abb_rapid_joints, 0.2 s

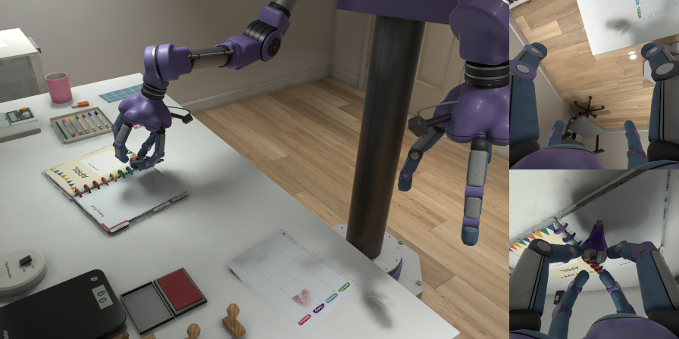R joints 33 12 67 26 -98 21, 746 -447 91, 31 -26 -91, 95 11 29, 49, tips 0 -41 178, 40 3 178, 0 28 173, -27 0 174. L joints 70 6 38 118 141 -147, 776 372 307, -4 16 -99, 9 -98 -17, 195, tips 0 110 179, 110 0 179, 0 -110 179, -110 0 179. Camera 1451 392 726, -71 -45 -55, -54 84 -1
T_ROB_R: MoveAbsJ [33.4,12.3,67.3,26.4,-97.5,20.5], vmax, fine, tool0;
T_ROB_R: g_MoveTo 49.0;
T_ROB_R: Set_thumb [0.0,-40.9,178.2];
T_ROB_R: Set_index [39.7,2.8,178.1];
T_ROB_R: Set_middle [-0.1,27.6,173.5];
T_ROB_R: Set_ring [-26.8,0.0,173.5];
T_ROB_L: MoveAbsJ [69.7,5.7,38.2,117.6,140.7,-147.2], vmax, fine, tool0;
T_ROB_L: g_MoveTo 195.4;
T_ROB_L: Set_thumb [0.0,109.8,178.8];
T_ROB_L: Set_index [109.9,0.0,178.8];
T_ROB_L: Set_middle [0.0,-109.9,178.8];
T_ROB_L: Set_ring [-109.9,0.0,178.8];

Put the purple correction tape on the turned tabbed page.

T_ROB_R: MoveAbsJ [35.3,17.0,62.7,29.2,-93.8,16.6], vmax, fine, tool0;
T_ROB_R: g_MoveTo 34.1;
T_ROB_R: Set_thumb [0.0,-31.7,175.0];
T_ROB_R: Set_index [27.1,-6.4,173.3];
T_ROB_R: Set_middle [-0.1,27.3,173.3];
T_ROB_R: Set_ring [-26.8,0.0,173.1];
T_ROB_L: MoveAbsJ [69.8,5.7,38.0,117.6,140.6,-147.2], vmax, fine, tool0;
